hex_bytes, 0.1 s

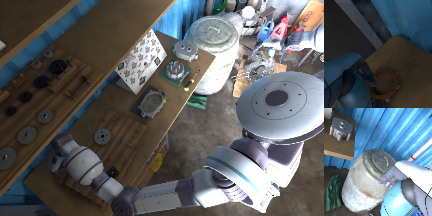R 621 1033 867, 1 100 0, -47 0 88, 119, tips 21 -14 152, 30 130 154, 6 130 155. L -626 1133 182, 6 100 -3, 63 -2 78, 18, tips 24 -30 133, 26 -84 135, 8 -54 93. Base. Camera 1185, -5 90 43, 100 5 0

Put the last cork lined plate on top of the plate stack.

8008008008008008000008008008008008008008008008007FA81880A8027FB81CDC08017EA7FC8018197FC800800800800800800
